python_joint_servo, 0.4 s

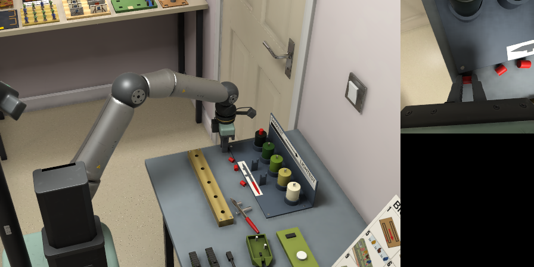R joints 61 35 -13 84 8 62 25, 247 -543 14, 0 0 -100, -98 17 0, 16. Torso joints 336. Base. Camera -1084 -27 1241, 74 -24 -63, -30 -95 1
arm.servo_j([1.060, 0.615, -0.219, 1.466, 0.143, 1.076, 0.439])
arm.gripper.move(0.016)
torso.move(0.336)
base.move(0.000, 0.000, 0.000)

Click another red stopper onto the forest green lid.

arm.servo_j([1.047, 0.586, -0.243, 1.491, 0.151, 1.084, 0.507])
arm.gripper.move(0.011)
